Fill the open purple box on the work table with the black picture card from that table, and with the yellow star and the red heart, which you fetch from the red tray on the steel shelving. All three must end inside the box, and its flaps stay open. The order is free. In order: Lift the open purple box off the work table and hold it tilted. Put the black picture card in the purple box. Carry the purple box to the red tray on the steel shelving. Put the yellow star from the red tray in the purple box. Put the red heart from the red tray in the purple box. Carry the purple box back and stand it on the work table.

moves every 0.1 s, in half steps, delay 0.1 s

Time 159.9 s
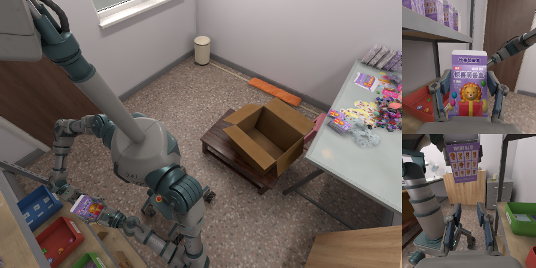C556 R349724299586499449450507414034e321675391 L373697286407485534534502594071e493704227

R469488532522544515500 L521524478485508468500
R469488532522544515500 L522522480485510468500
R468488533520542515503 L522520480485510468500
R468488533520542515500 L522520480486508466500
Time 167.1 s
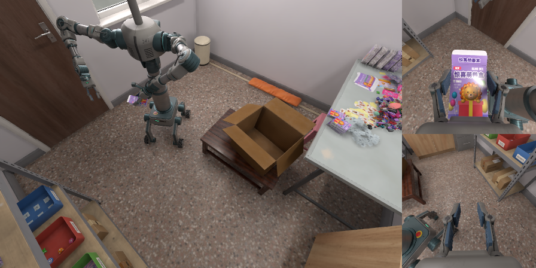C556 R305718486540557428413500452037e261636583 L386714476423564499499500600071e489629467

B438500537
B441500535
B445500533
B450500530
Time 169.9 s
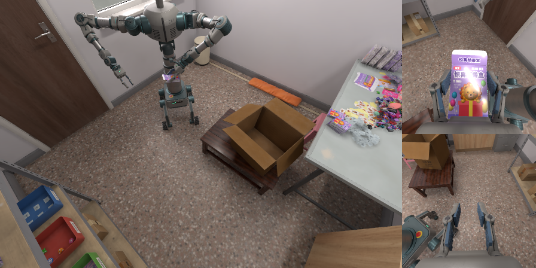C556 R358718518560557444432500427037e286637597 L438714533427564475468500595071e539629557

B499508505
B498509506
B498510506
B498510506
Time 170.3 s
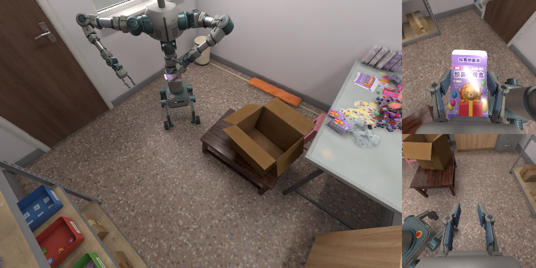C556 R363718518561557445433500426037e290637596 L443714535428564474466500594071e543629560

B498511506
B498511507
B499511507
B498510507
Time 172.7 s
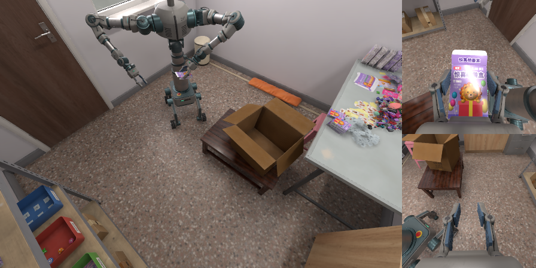C556 R385718520564557449438500422037e307637593 L463714542430564469460500592071e562629574

B500502502
B500503502
B499503502
B499503502
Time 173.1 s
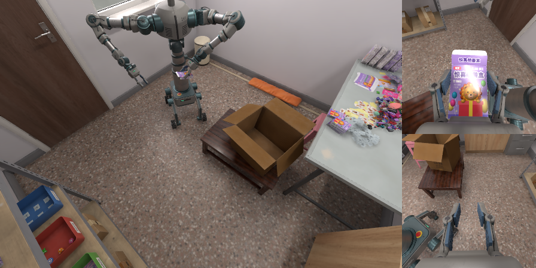C556 R386718520564557450438500421037e308637593 L465714543430564469460500592071e563629575

B500504502
B500504502
B499504502
B499504503
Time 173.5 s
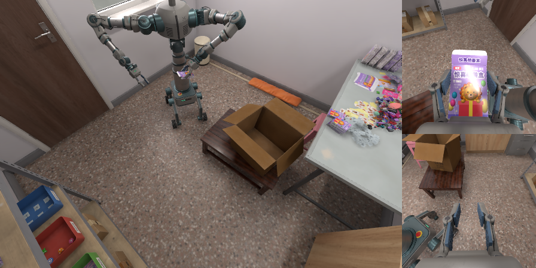C556 R389718520565557450439500421037e310637593 L467714543430564469459500591071e565629576

B499505503
B499505503
B499505503
B499505503
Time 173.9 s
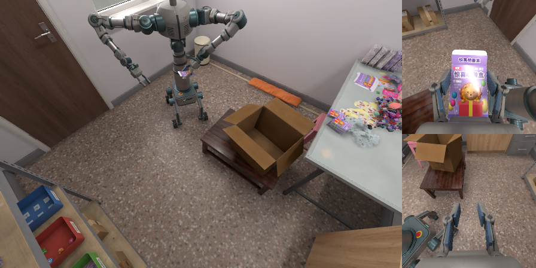C556 R391718521565557450440500420037e312637593 L469714545430564468458500591071e567629579

B499505503
B499505503
B500505503
B500505503
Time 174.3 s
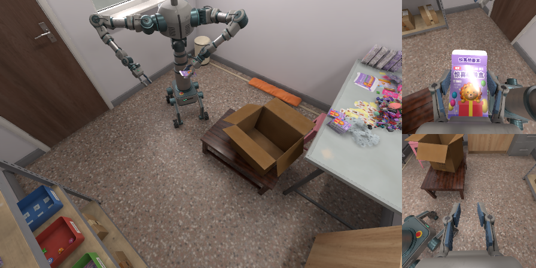C556 R394718521566557451440500420037e314637592 L472714546431564467457500590071e570629581

B499506504
B499506504
B499505503
B499505503
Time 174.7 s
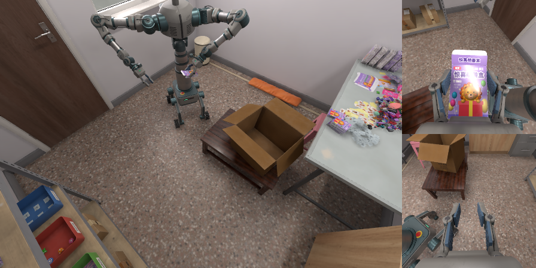C556 R398718522566557452441500419037e317637592 L475714547431564466456500590071e573629583

B499505503
B499505503
B499505503
B499506503
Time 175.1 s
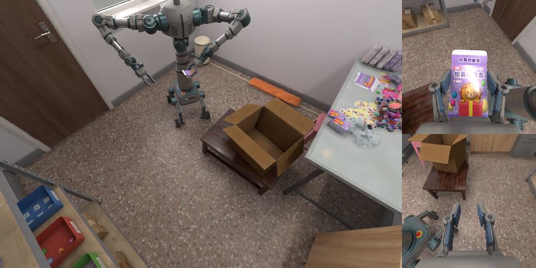C556 R400718522567557452442500419037e319637592 L478714548431564466456500590071e575629585

B499505503
B499505503
B499504503
B499504503
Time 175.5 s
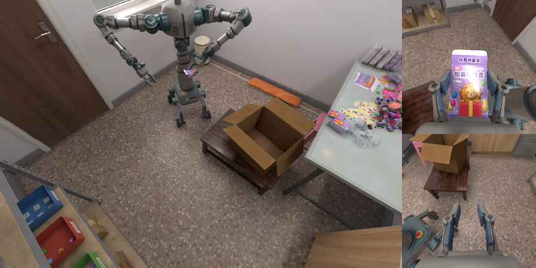C556 R404718523567557453443500418037e322637592 L481714550432564465455500589071e577629587

B500504503
B500504502
B499503502
B499503502
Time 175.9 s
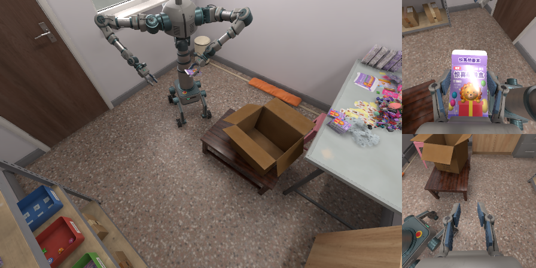C556 R406718523567557453443500418037e323637591 L483714550432564465454500589071e579629589

B500503502
B500503501
hold
B500501501
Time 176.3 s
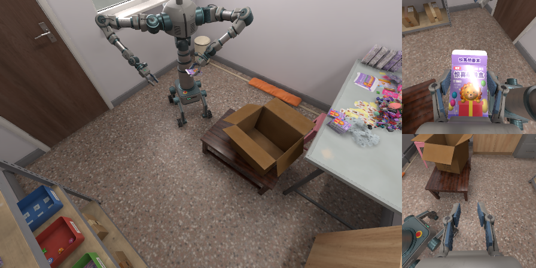C556 R407718524568557454444500417037e324637591 L484714551432564465454500589071e580629590

B500501501
B499501501
hold
B500501501
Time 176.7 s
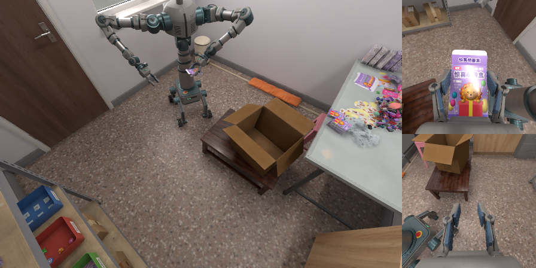C556 R408718524568557454444500417037e325637591 L484714552432564464454500589071e580629590

B499508505
B496522513
B494536521
B492543525
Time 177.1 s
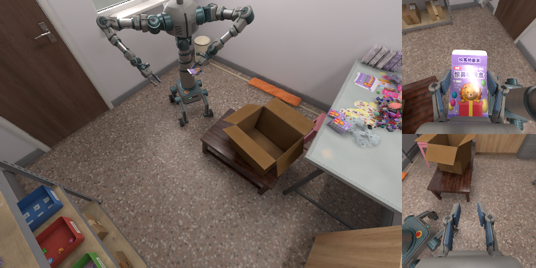C556 R417719525570557457447501415037e334637591 L493714556434565462451500587071e590629600

B493540524
B495528517
hold
B499500502
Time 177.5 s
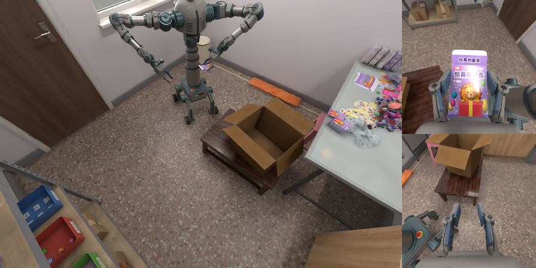C556 R439716533571558459451498413037e347637591 L513714567434563458446500584071e602629612

hold
B500500501
B500504502
B499508503
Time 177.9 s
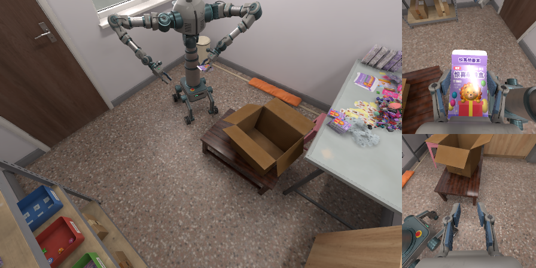C556 R434719530572557460451500413037e347636590 L508714564436565459446500584071e601628612

B499509504
B499508504
B499507504
B498507505
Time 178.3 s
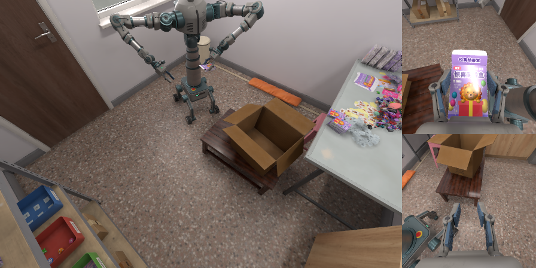C556 R440718532572557461453500412037e351637591 L514714568436564457445500583071e606629616

B498508505
B499509506
B499509506
B498510506
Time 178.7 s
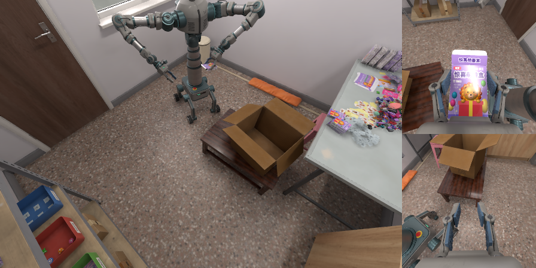C556 R445718534573557462454500411037e355637591 L518714570437564457443500582071e609629620

B498511506
B498511507
B498511507
B498511507
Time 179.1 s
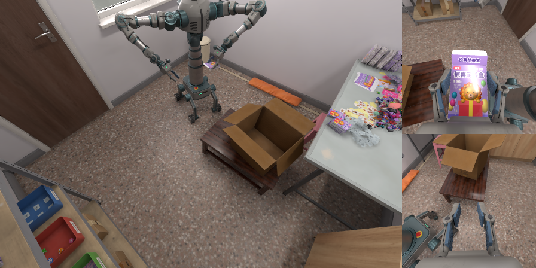C556 R451718536573557464456500410037e360637591 L523714574438564455442500581071e613629626

B498510506
B498510506
B499510506
B499510506
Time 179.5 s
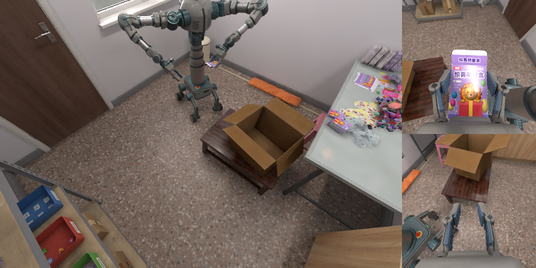C556 R457718538574557465457500410037e365637592 L528714577439564454440500580071e617629631

B498509506
B498508505
B499507504
B499507504
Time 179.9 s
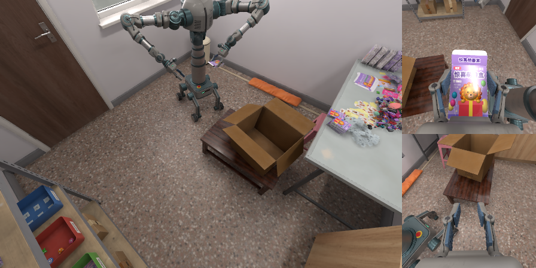C556 R461718540575557466459500409037e368637592 L532714580439564453439500579071e620629635

B499507504
B499506504
B499504503
B499503502
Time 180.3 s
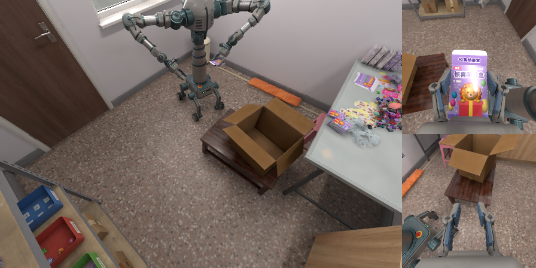C556 R465718541575557467460500408037e371637592 L535714582440564453438500579071e622629638

hold
B500501501
hold
hold
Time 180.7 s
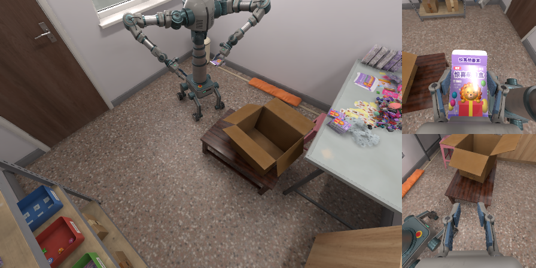C556 R465718541575557467460500408037e372636592 L536714583440564452438500578071e623629639

B500501500
hold
B500502501
hold
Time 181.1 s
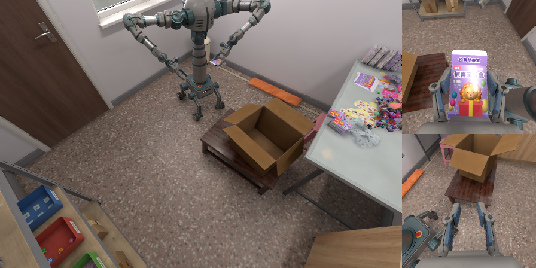C556 R466718542575557467460500408037e372637592 L536714583440564452438500578071e623629639

B500502501
B499503502
hold
B499503502
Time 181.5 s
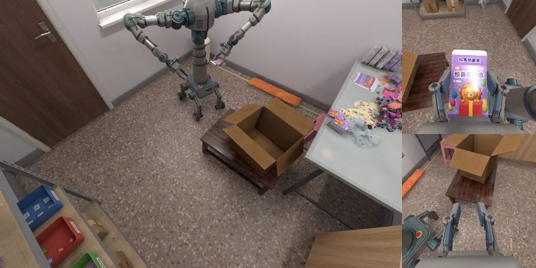C556 R467718542575557468461500408037e373637593 L537714584440564452438500578071e624629641

B500504502
B500504502
B499504502
B499504503
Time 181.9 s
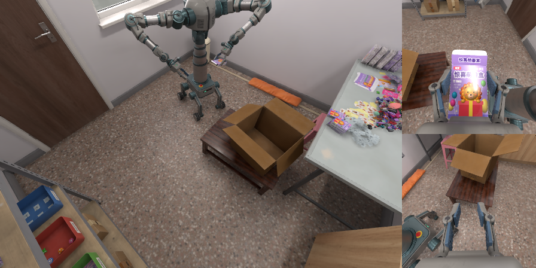C556 R469718543575557468461500408037e375637593 L539714585440564452437500578071e626629642

B499504503
B499504503
B499505503
B500505503
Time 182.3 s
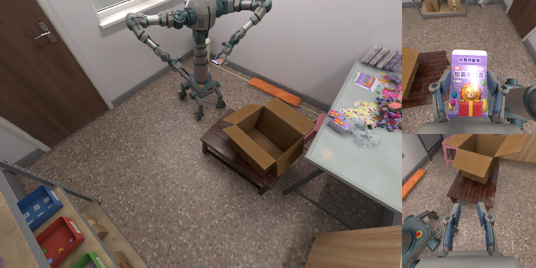C556 R472718544576557469462500407037e377637593 L541714587441564451436500577071e627629645

B499505503
B499505503
B499506503
B499506503
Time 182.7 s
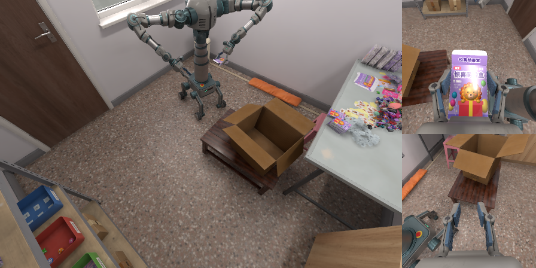C556 R475718545576557470463500407037e379637594 L544714589441564451436500577071e629629648

B499505503
B499505504
B499505504
B499506503
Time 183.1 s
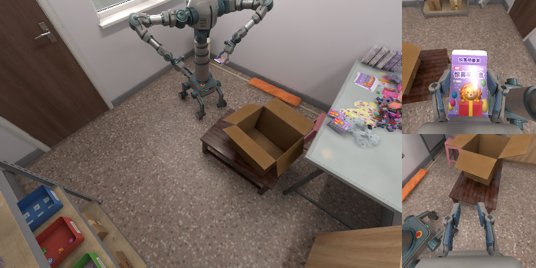C556 R478718547576557470464500407037e382637594 L546714591442564450435500576071e631629651

B499506503
B499505503
B499505503
B500505503
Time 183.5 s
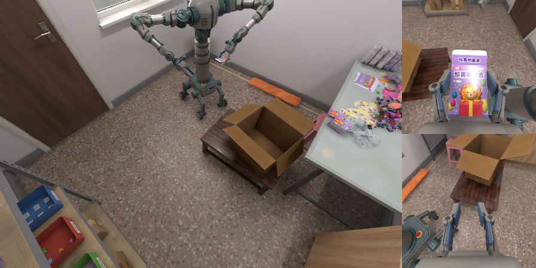C556 R480718548577557471465500406037e384637594 L549714593442564449434500575071e633629653

B500505503
B499505503
B499505503
B499504503
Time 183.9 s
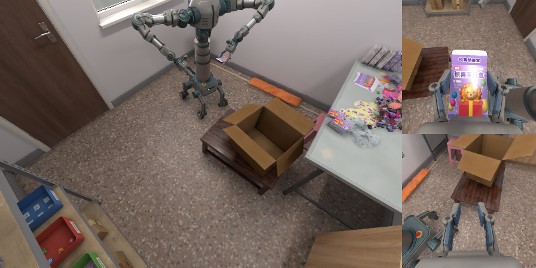C556 R483718549577557472466500406037e387637595 L551714595443564449434500575071e635629656

B499504503
B499504502
B500503502
B500503502
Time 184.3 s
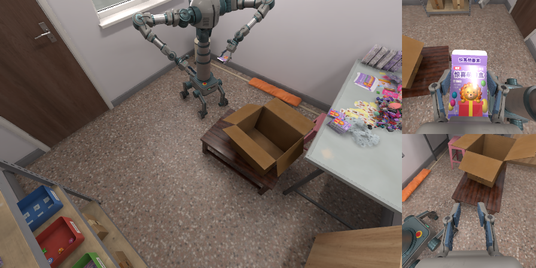C556 R485718550577557472466500406037e388637595 L553714596443564448433500574071e636629658

B499503502
B499503501
B500502501
B500502501
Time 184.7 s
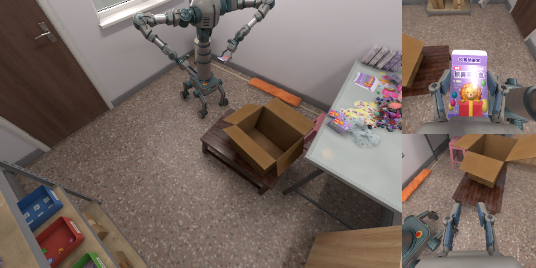C556 R486718551577557473467500406037e389637595 L554714597443564448433500574071e637629659

hold
B500501501
hold
hold
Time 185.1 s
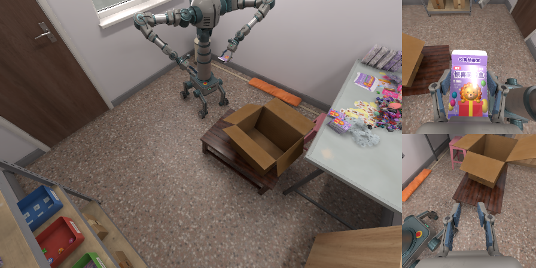C556 R487718551577557473467500406037e390637595 L554714598444564448432500574071e637629660

B499504502
B497516510
B494531519
B492541524
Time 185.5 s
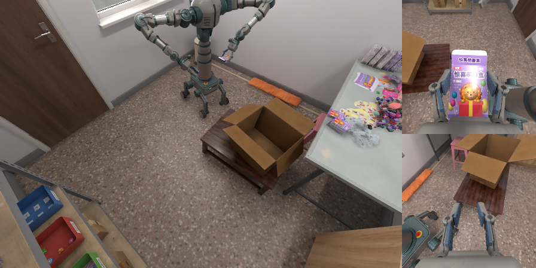C556 R494719554579557476470501405037e397637597 L559714602446565447430500572071e642629669

B492542525
B494534520
B497517511
hold
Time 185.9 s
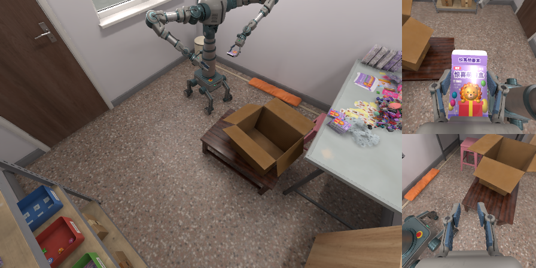C556 R515716568579558479475499403037e411637601 L578714620447563443426500568071e653629687

B500497501
B500499501
B500503502
B499506502
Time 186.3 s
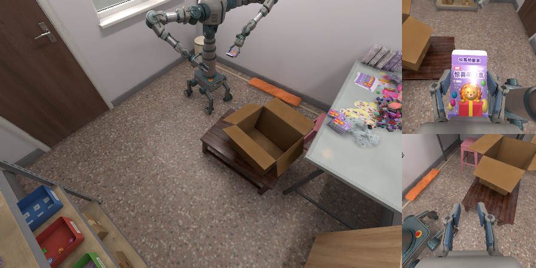C556 R511719564580557480475500403037e411636600 L574714616449565444426500568071e651628685

B499508503
B499509504
B499508504
B499507504
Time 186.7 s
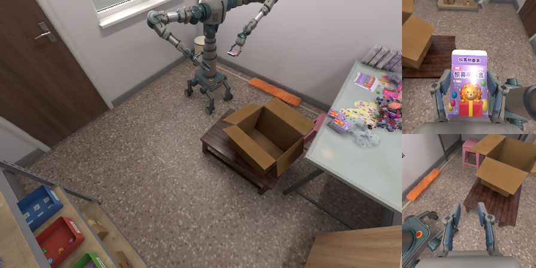C556 R516718568580557481477500403037e415637602 L578714621449564443425500567071e655629691

B499507505
B498508506
B498509506
B498510506
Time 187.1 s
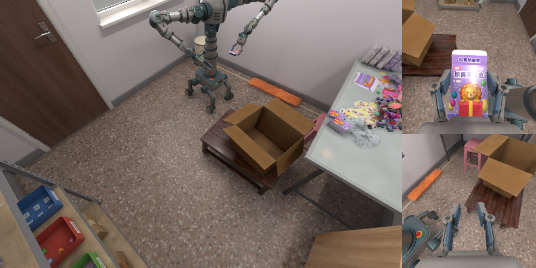C556 R520718570580557482478500402037e418637603 L581714624450564442424500565071e656629695

B498511506
B498511507
B499511507
B499511507
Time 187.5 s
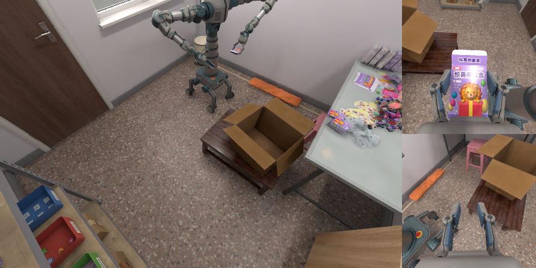C556 R525718574580557484480500402037e423637604 L586714629451564441423500564071e659629702

B498510506
B498510506
B498510506
B498510506
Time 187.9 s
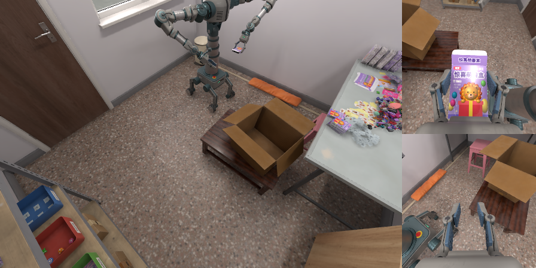C556 R530718577581557485482500402037e428637606 L590714634452564440422500562071e662629708

B498509506
B499509505
B499508505
B499507505
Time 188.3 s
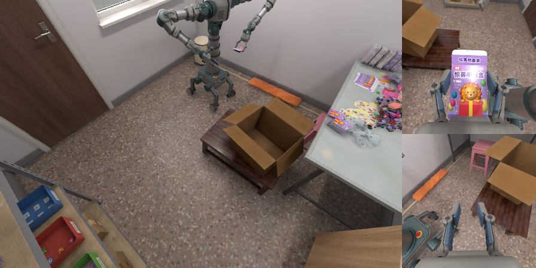C556 R535718580581557486483500401037e431637607 L593714638453564439421500561071e664629713

B499506504
B499506503
B499505503
B499504502
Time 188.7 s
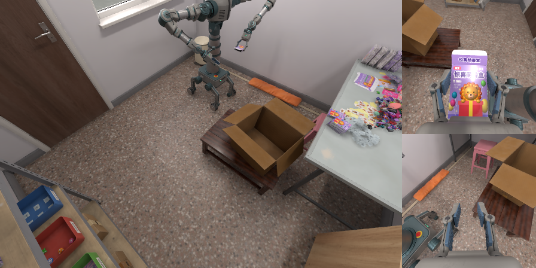C556 R538718582581557487485500401037e434637608 L595714640454564439420500560071e665629716

B499503502
hold
hold
hold
